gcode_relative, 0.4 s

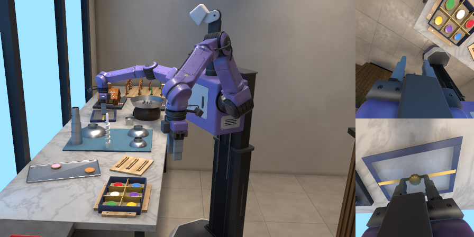R 346 -765 41, 0 1 -100, 35 94 1, 48. L 477 437 247, 0 0 -100, -14 -99 0, 45. Base. Camera 1005 1394 723, -46 -83 -31, -88 48 3

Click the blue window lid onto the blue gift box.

T1 G91 G1 X-0.2 Y-0.5 Z-7.1
